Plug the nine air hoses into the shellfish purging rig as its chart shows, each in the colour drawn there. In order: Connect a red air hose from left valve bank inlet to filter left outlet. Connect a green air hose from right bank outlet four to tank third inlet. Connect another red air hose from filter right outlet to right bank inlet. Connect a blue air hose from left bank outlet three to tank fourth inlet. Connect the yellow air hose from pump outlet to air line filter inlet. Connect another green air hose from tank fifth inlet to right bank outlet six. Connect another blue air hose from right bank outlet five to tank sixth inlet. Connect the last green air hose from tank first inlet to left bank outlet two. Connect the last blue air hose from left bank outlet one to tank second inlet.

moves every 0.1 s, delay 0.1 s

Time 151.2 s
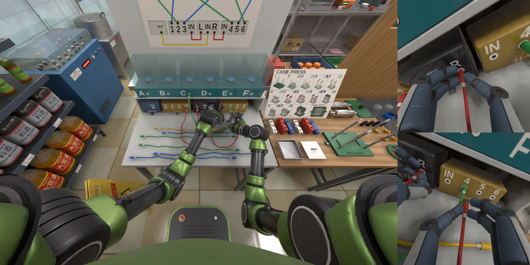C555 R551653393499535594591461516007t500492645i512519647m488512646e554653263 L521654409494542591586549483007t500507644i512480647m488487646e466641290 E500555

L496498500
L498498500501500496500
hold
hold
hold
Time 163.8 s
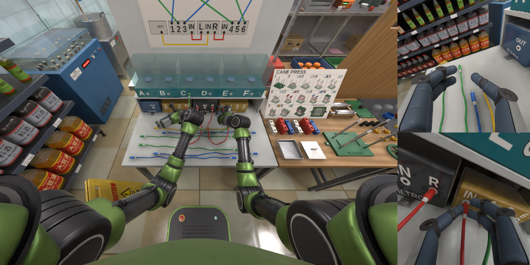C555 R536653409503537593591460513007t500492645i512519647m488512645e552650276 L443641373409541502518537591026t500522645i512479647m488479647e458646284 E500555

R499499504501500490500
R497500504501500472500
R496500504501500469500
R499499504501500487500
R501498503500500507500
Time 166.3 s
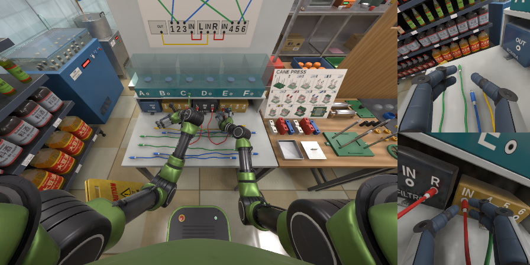C555 R537654405501515599591458506017t500483645i512517647m488516646e552652266 L443641373409541502518537591026t500522645i512479647m488479647e458646283 E500555

hold
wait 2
R500499499
R501498499
hold
R501498500
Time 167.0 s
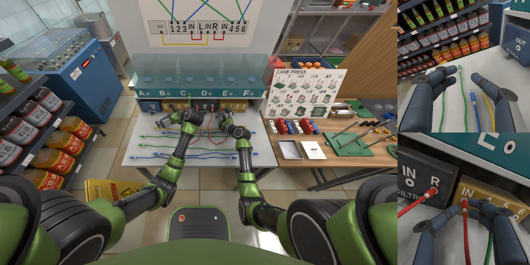C555 R537654405501514599591458505017t500483645i512517647m488516646e552652266 L443641373409541502518537591026t500522645i512479647m488479647e458646283 E500555

hold
hold
hold
Rt500510499i500503500m500490499
Rt500513498m500485496
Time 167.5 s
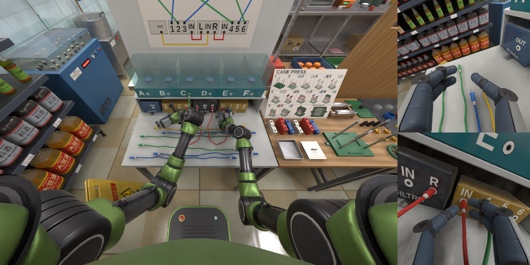C555 R537654406501514599591458505016t500483645i512517647m488516646e552652266 L443641373409541502518537591026t500522645i512479647m488479647e458646283 E500555

hold
Rt500512497m500487494
R500499499t500516495m500482491
hold
Rt500514495
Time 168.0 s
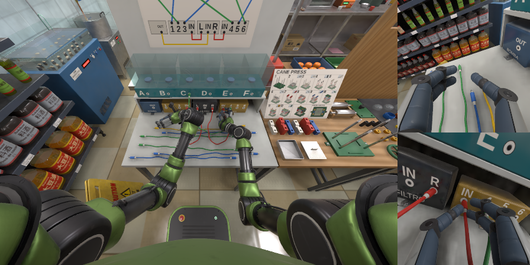C555 R537654405500514599591458506006t500492646i512520647m488510646e552652266 L443641373409541502518537591026t500522645i512479647m488479647e458646283 E500555

Rt500513495m500481490
R501499500
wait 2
R499498501496505500500
R497496501493510501500
R497495503494509506500
R500496505497506510500
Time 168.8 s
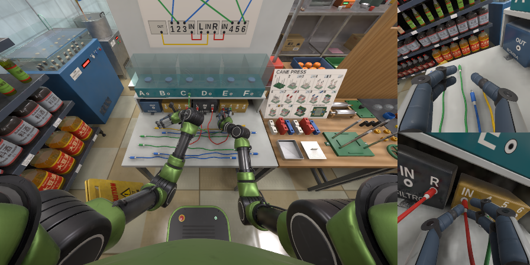C555 R537654406506519598591459503006t500492646i512520647m488510646e552652266 L443641373409541502518537591026t500522645i512479647m488479647e458646284 E500555

R501498509499502504500
R502499513500501495500
R502500518500501492500
R502500521
R502499520
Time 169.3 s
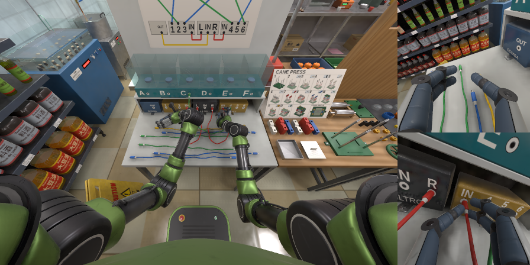C555 R537654409509521597591459501006t500492646i512520647m488511645e551652270 L443640374409541502518537591026t500522645i512479647m488479647e458646285 E500555

R501499515
R501499508
R501498502
R501498496
R500498492
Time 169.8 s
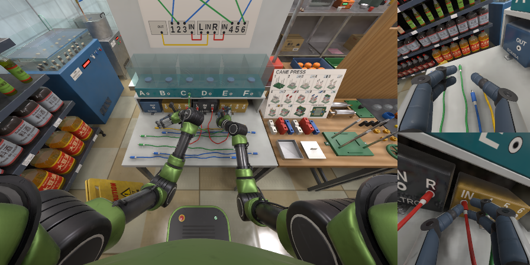C555 R537654409510521597591458500007t500491646i512520647m488510644e551652270 L443641373409541502518537591026t500522645i512479647m488479647e458646284 E500555

R500498492
hold
hold
hold
hold
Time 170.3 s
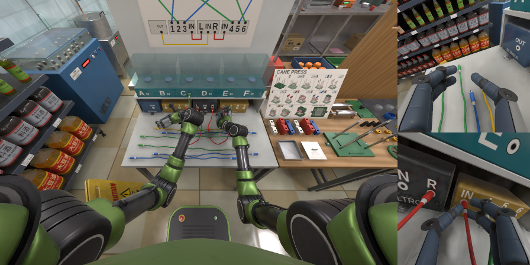C555 R537653406509521597591458500007t500491647i512520647m488510645e551652267 L443641372409541502518537591026t500522645i512479647m488479647e458646283 E500555

hold
hold
Rt500498498i500495500m500505501
Rt500489498i500497500m500508501
Rt500487498m500509501
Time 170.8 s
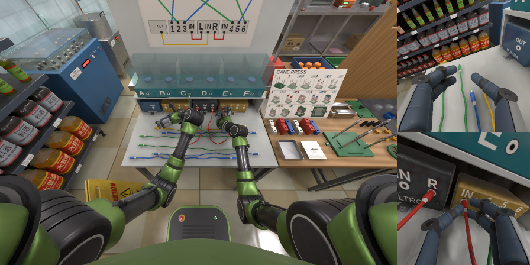C555 R537653406509521597591458500007t500491646i512518647m488512646e551652267 L443641373409541502518537591026t500522645i512479647m488479647e458646283 E500555

Rt500491500m500505501
Rt500498500m500501500
Rt500502501m500499500
hold
hold
hold
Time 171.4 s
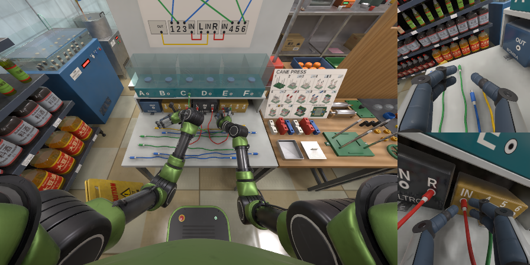C555 R537653406510521597591458500018t500482646i512517647m488517647e551652267 L443641373409541502518537591026t500522645i512479647m488479647e458646283 E500555

hold
R500499502t500495500i500504500m500504500
R500499504 L500498499
R500499504
Rt500499500 L500497499
R500498498 L500499499
R500496494 L499500499
